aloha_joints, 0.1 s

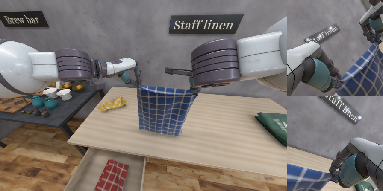R joints 150 45 -113 138 57 -98 113, 605 -163 1234, 33 -16 -93, 85 -38 37, 0, tips 18 55 151, 32 68 154, 6 68 154. L joints 141 69 -109 138 46 -34 63, 605 103 1249, 44 -34 -83, -66 51 -55, 0, tips 21 -49 153, 31 -61 155, 11 -63 156. Torso joints 485. Base. Head 9 35. Camera 199 13 1466, 81 12 -58, 15 -99 0
[2.465, 1.205, -1.906, 2.409, 0.802, -0.588, 1.091, 0.00, 0.021, -0.049, 0.153, 0.031, -0.061, 0.155, 0.011, -0.063, 0.156, 2.619, 0.791, -1.974, 2.412, 0.994, -1.704, 1.964, 0.00, 0.018, 0.055, 0.151, 0.032, 0.068, 0.154, 0.006, 0.068, 0.154, 0.485, 0.000, 0.000, 0.000, 0.149, 0.619]

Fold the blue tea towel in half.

[2.415, 1.190, -1.907, 2.379, 0.741, -0.565, 1.111, 0.00, 0.026, -0.089, 0.134, 0.028, -0.035, 0.141, 0.007, -0.047, 0.146, 2.598, 0.787, -2.011, 2.388, 0.946, -1.664, 1.959, 0.00, 0.026, 0.087, 0.135, 0.028, 0.043, 0.142, 0.007, 0.056, 0.148, 0.484, 0.000, 0.000, 0.000, 0.149, 0.619]
